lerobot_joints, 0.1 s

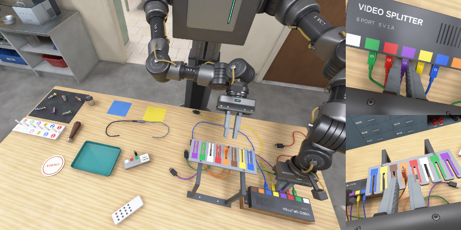R joints 62 -10 -83 84 36 -95 -132, 626 123 246, 85 0 -52, 0 -100 0, 17. L joints 85 29 -111 54 -55 3 -60, 697 358 58, 25 0 -97, 0 -100 0, 10. Torso joints 824. Base. Camera 916 -3 693, -59 -13 -80, -21 98 0
{"right_j1.pos": 62.4, "right_j2.pos": -9.8, "right_j3.pos": -83.2, "right_j4.pos": 83.6, "right_j5.pos": 35.6, "right_j6.pos": -94.6, "right_j7.pos": -132.2, "right_grip.pos": 15, "left_j1.pos": 84.6, "left_j2.pos": 28.6, "left_j3.pos": -110.9, "left_j4.pos": 53.8, "left_j5.pos": -55.4, "left_j6.pos": 2.9, "left_j7.pos": -60.4, "left_grip.pos": 9, "t1.pos": 823.5, "forward.pos": 0.0, "left.pos": 0.0, "turn_left.pos": 0.0}

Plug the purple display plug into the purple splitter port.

{"right_j1.pos": 62.4, "right_j2.pos": -9.8, "right_j3.pos": -83.1, "right_j4.pos": 83.4, "right_j5.pos": 35.5, "right_j6.pos": -94.6, "right_j7.pos": -132.2, "right_grip.pos": 15, "left_j1.pos": 84.6, "left_j2.pos": 28.4, "left_j3.pos": -111.0, "left_j4.pos": 53.3, "left_j5.pos": -55.4, "left_j6.pos": 3.1, "left_j7.pos": -60.6, "left_grip.pos": 23, "t1.pos": 823.5, "forward.pos": 0.1, "left.pos": 0.0, "turn_left.pos": 0.0}
